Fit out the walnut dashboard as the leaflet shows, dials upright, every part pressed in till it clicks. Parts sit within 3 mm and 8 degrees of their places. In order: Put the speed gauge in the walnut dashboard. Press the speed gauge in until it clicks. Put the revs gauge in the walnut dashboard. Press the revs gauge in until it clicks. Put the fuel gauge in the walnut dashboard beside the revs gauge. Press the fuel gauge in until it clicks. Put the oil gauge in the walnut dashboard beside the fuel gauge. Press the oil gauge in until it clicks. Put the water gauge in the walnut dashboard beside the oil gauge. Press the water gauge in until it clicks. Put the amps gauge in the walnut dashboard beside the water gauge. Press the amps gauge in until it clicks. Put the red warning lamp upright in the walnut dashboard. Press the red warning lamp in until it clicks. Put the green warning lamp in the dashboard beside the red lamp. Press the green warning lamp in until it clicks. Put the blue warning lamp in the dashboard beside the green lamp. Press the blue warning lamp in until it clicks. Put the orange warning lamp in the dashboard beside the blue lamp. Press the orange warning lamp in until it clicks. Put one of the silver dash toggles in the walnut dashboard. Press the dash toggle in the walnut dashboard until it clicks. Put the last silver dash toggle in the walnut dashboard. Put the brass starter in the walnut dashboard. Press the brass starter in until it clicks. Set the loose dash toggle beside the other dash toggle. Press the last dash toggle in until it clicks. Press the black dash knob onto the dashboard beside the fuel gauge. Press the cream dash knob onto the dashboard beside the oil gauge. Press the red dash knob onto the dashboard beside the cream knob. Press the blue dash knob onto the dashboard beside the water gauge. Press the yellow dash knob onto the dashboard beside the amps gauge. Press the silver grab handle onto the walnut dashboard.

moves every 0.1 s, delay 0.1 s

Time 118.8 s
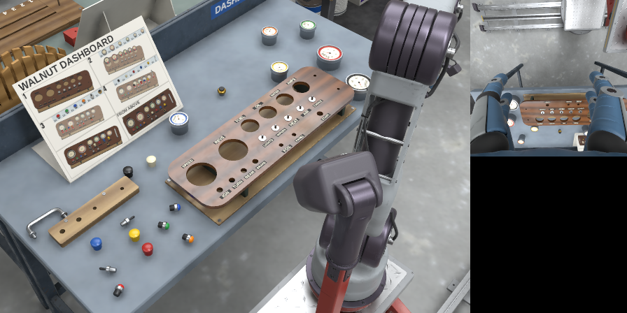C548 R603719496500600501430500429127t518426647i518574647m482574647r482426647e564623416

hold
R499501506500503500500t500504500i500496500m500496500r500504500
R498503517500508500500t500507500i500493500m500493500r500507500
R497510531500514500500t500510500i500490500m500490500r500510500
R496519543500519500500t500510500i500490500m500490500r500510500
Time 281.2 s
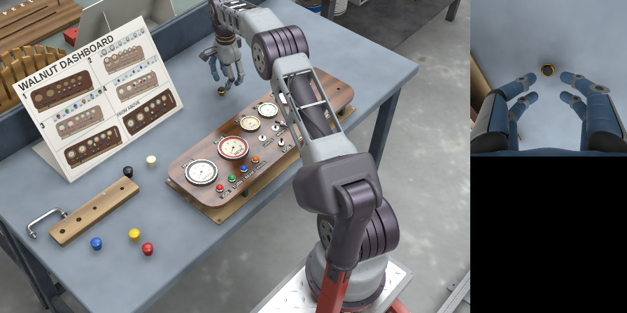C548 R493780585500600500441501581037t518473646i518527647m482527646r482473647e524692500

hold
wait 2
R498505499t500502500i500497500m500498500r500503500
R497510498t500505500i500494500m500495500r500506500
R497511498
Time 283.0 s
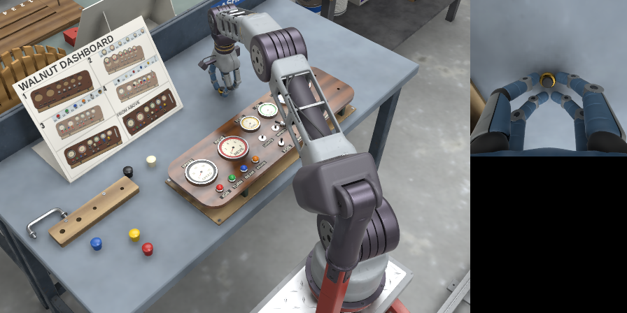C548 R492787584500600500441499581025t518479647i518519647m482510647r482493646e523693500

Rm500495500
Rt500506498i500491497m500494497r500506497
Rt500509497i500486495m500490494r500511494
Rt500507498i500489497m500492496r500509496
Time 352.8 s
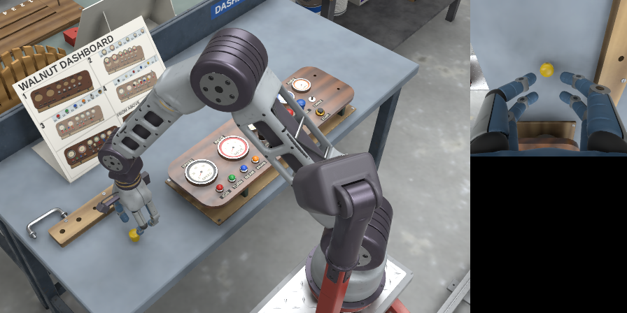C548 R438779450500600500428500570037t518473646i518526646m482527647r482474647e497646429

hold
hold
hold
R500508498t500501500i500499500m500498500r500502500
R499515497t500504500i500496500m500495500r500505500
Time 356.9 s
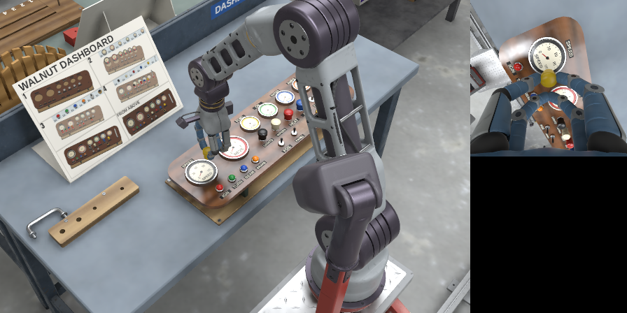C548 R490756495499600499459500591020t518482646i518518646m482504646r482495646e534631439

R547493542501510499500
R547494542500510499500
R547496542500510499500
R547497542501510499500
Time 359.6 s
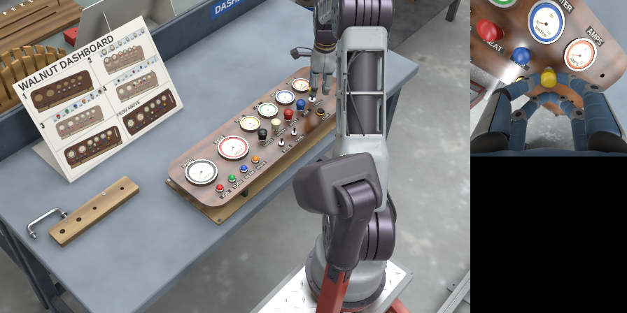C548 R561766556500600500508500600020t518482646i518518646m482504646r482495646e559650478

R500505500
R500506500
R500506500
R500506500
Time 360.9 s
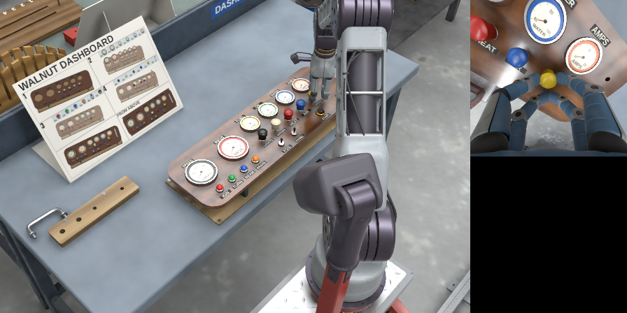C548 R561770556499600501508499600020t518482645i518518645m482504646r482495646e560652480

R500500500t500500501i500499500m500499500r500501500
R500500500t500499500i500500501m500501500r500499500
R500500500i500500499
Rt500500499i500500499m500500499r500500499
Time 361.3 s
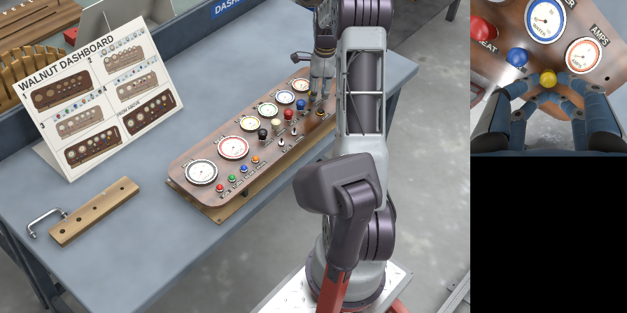C548 R561770556500600500508500600025t518480646i518520646m482507646r482493646e560652480

Rt500500499i500500499m500500499r500500499
Rt500496500i500504500m500504500r500496500
Rt500492500i500507500m500509500r500491500
Rt500493501i500507501m500512501r500487501
Rt500497501i500503501m500513501r500488501
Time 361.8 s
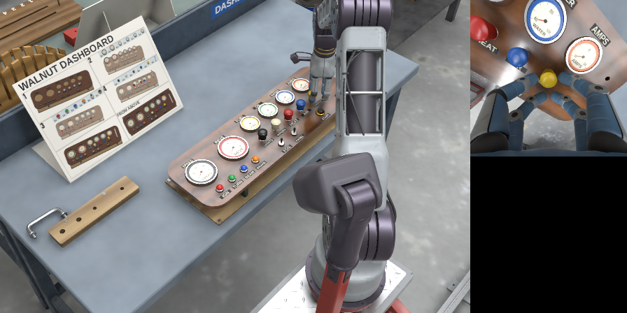C548 R561770556500600500508500600037t518473646i518526646m482514646r482485646e560652480

R497494499t500498501i500502501m500511501r500490501
R493484497500501500500t500495500i500505500m500510500r500490500
R482476491500503500500t500492500i500508500m500511500r500490500
R466475483500504500500t500490500i500511500m500511500r500489500
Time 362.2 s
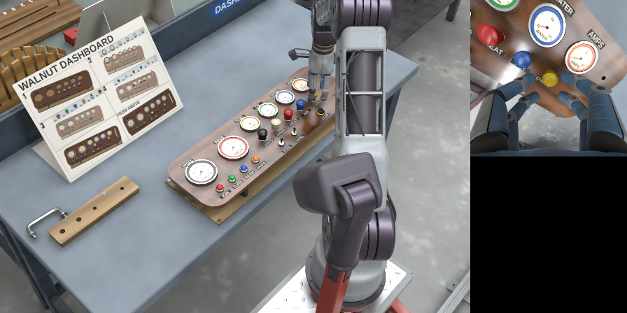C548 R557764554500600500510500600047t518468647i518531646m482527647r482473647e558648476

R453478477500505500500t500489500i500512500m500512500r500488500
R447485474499507500500t500489500i500512500m500512500r500488500
R445491472499507500500t500489500i500512500m500512500r500488500
R444495471499507500500t500489500i500512500m500512500r500488500
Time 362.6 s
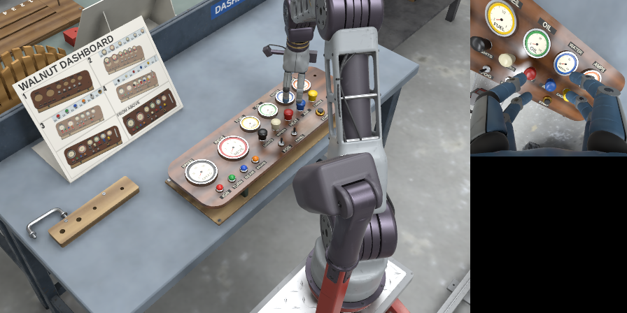C548 R535757543500600500519500598075t518454647i518545647m482541647r482459647e548642466

R444498472500507500500t500489500i500512500m500512500r500488500
R444500473500507501500t500489500i500511500m500512500r500488500
R444501472499507501500t500489500i500511500m500512499r500488499
R444502472499507500500t500491500i500509500m500509499r500491499
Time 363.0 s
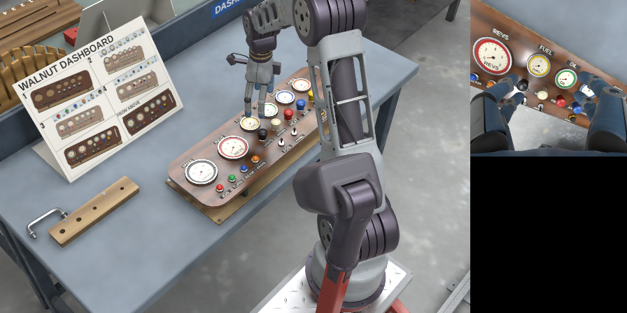C548 R510757531500600500529500596103t518440647i518559647m482556647r482444647e538639460

R444504472499507500500t500496500i500505500
R444505472500507501500t501500500i500501500m500503500r500497500
R444505472500507501500t501502500i500498500
R444506471499507500500t500502500
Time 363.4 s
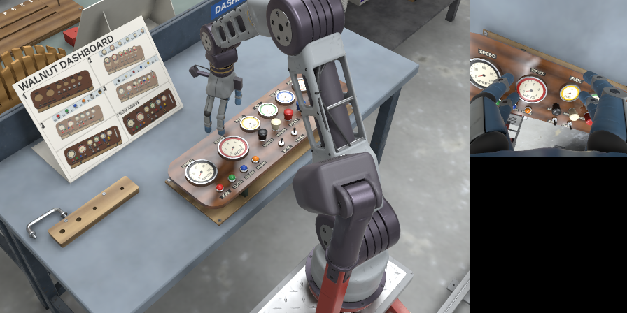C548 R485758519500600500540500592110t519437647i518563647m482562647r482439647e527640455

R444507472499507500500
R444507472500507501500
R445508472500507501500
R445509473499507500500
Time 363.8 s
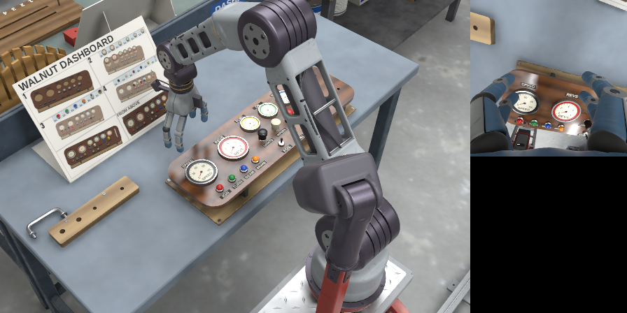C548 R461761507500600499549501587108t518438647i518562647m482562647r482438647e514644452

R445509472499507500500
R444509472500507500500
R444509472500506500500
R444511473500506500500
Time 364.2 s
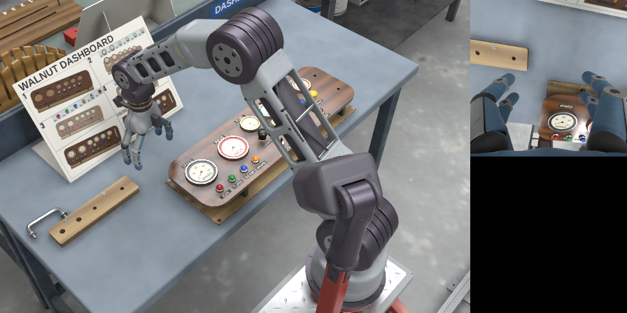C548 R436765494501600498558501582108t518438647i518562647m482562647r482438647e500652449

R445511472500507500500
R445511472500507501500
R445511472500507501500
R445512473500507500500
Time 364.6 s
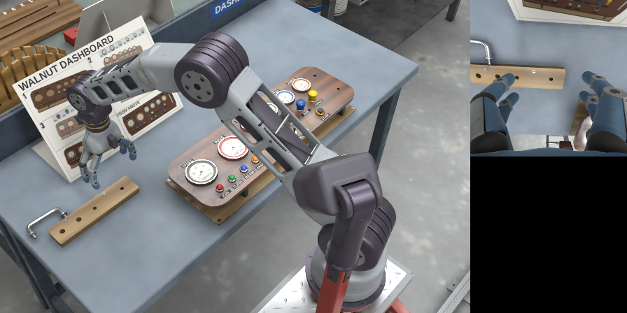C548 R412770482501600498566501575108t518438647i518562647m482562647r482438647e485663445

R445514473500507500500
R446514472500506500500
R447514473500506500500
R448515474500506500500
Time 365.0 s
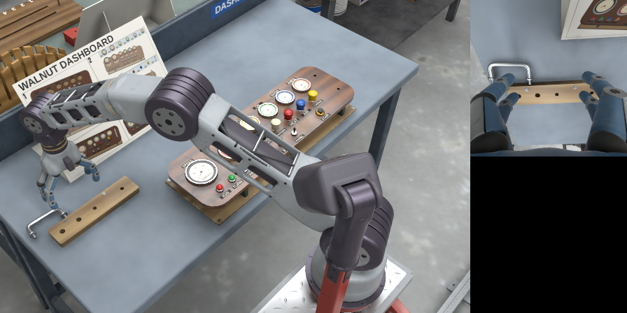C548 R388776470502600498573500568108t518438647i518562647m482562647r482438647e470682440

R457515478500506500500
R471513485
R483508493500502501500
R492504497
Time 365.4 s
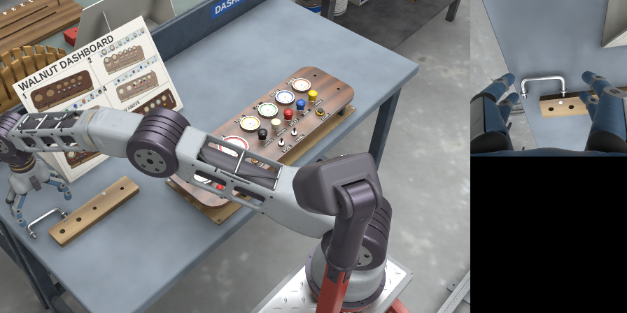C548 R375781463503600497577499563108t518438647i518562647m482562647r482438647e461700437

R497501499
hold
R500501500
hold
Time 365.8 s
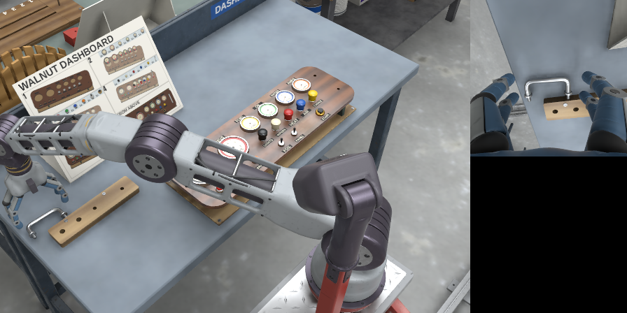C548 R374781463502600497577500563108t518438647i518562647m482562647r482438647e461701437

hold
hold
R500505498500499500500
R499510496500497500500
R499513496500496500500
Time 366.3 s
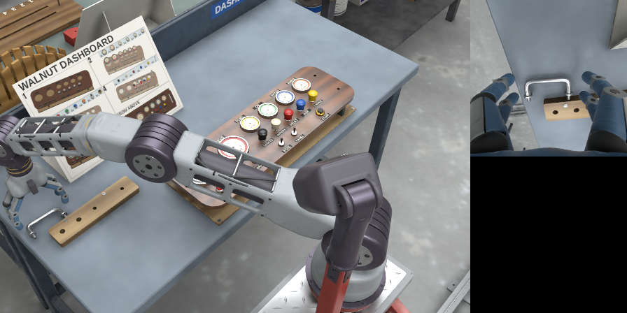C548 R374784462502600497576500565108t518438647i518562647m482562647r482438647e461702436

R500511498500496500500
R500509499
R500508500
R500506500
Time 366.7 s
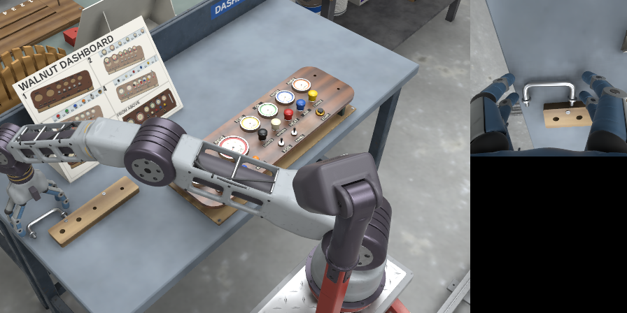C548 R374788462502600498574500567108t518438647i518562647m482562647r482438647e460704436

R500504500
hold
hold
hold
Rt500516501i500485501m500486501r500514501
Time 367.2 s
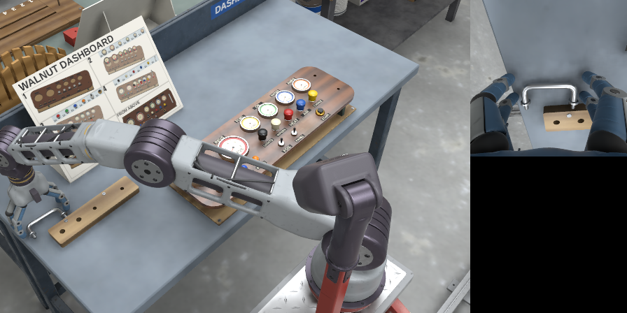C548 R374789462502600497574500567108t518438647i518562647m482562647r482438647e460704436

Rt500527502i500478502
Rt500526500i500478501m500487500r500513500
Rt500522498i500480499m500484500r500515500
Rt500521495i500486498m500482500r500518500
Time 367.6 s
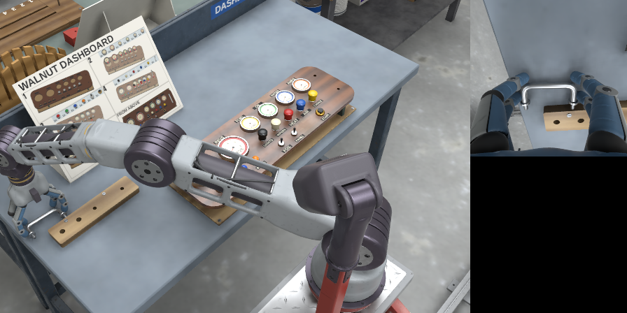C548 R374789462502600497574500567055t518467648i518538648m482556647r482444647e460704436

Rt500515495i500489498
Rt500501499i500496499m500483501
Rt500492502
Rt500491503i500501500
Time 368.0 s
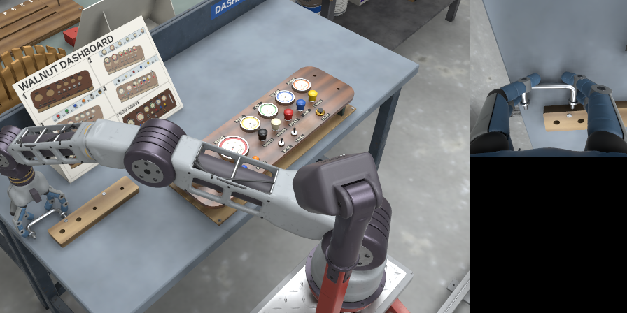C548 R374789462502600497574500567037t518476645i518529646m482556647r482444647e460704436

hold
hold
R497498503
R495495505499499500500
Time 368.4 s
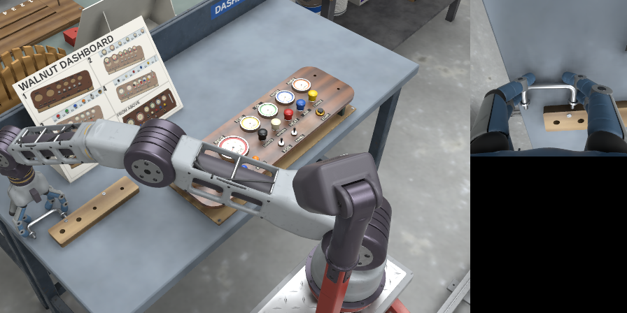C548 R373789462502600498574500567042t518472647i518529646m482556647r482444647e460706436

R500491503495495498500
R508486499491489497500
R517483497485482497500
R523479495478477497500
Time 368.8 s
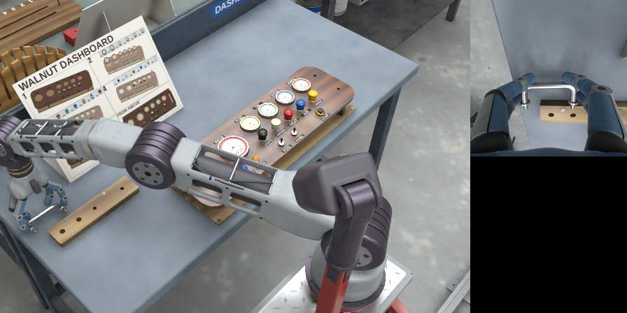C548 R376783462507599485562507578042t518471647i518529646m482556647r482445647e460708440

R527480495474475500500
R529481494472474504500
R530478494471476509500
R531480494470478513500
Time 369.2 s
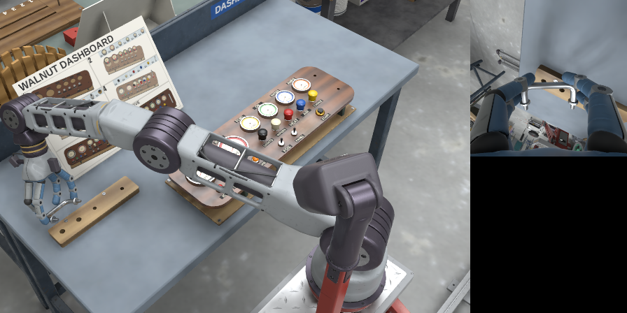C548 R388775458513587452528543586042t518471647i518529646m482556647r482445647e465704449

R533477494471481517500
R533478495472484521500
R533478496473487525500
R534479496475491528500
